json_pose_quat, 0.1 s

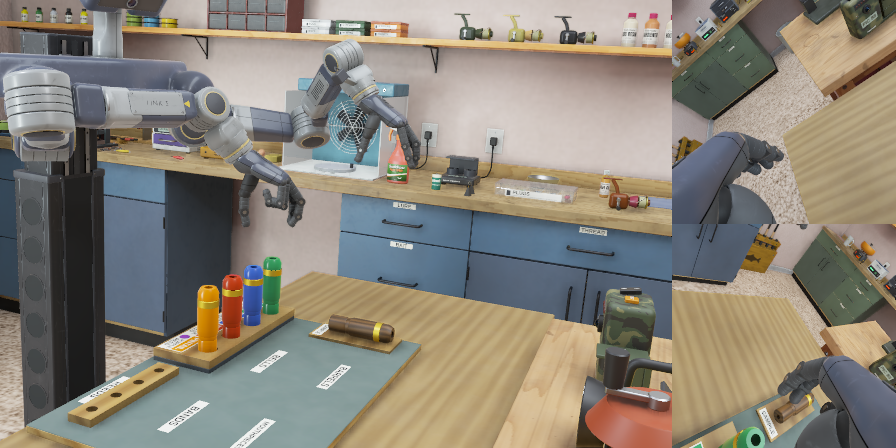R 460 -15 215, 3 4 -100, 76 65 4, 70, tips 15 4 124, 24 89 125, 7 89 125, -10 41 65, -21 39 59. L 559 276 313, -1 0 -100, -99 -17 1, 96, tips 15 12 123, 21 -106 124, 4 -106 125, -13 -107 122, -28 -104 102. Base. Camera 1200 -1142 511, -46 86 -22, 88 48 6
{"right": {"position": [0.460, -0.015, 0.215], "rotation": [0.004, 0.420, 0.907, 0.022], "gripper": 0.070, "thumb": [0.015, 0.004, 0.124], "index": [0.024, 0.089, 0.125], "middle": [0.007, 0.089, 0.125], "ring": [-0.010, 0.041, 0.065], "little": [-0.021, 0.039, 0.059]}, "left": {"position": [0.559, 0.276, 0.313], "rotation": [0.003, 0.765, -0.644, -0.001], "gripper": 0.096, "thumb": [0.015, 0.012, 0.123], "index": [0.021, -0.106, 0.124], "middle": [0.004, -0.106, 0.125], "ring": [-0.013, -0.107, 0.122], "little": [-0.028, -0.104, 0.102]}, "base": [0.000, 0.000, 0.000]}

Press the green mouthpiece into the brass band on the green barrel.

{"right": {"position": [0.444, -0.017, 0.238], "rotation": [0.002, 0.420, 0.907, 0.022], "middle": [0.007, 0.090, 0.125], "ring": [-0.010, 0.041, 0.066], "little": [-0.021, 0.040, 0.059]}}
